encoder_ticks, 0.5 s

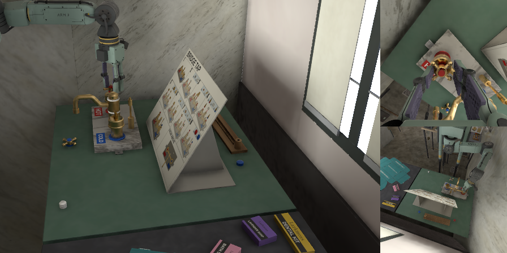R joints -94 101 84 110 -102 -91 120, 590 286 880, 1 0 -100, 69 -72 0, 40. Torso joints 620. Base. Camera 503 -1125 1456, 22 86 -46, 97 -24 2
975,3196,3008,3302,889,1010,3410,40,620,0,0,2048

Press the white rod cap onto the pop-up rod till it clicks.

975,3201,2997,3298,881,1002,3411,48,621,0,0,2048
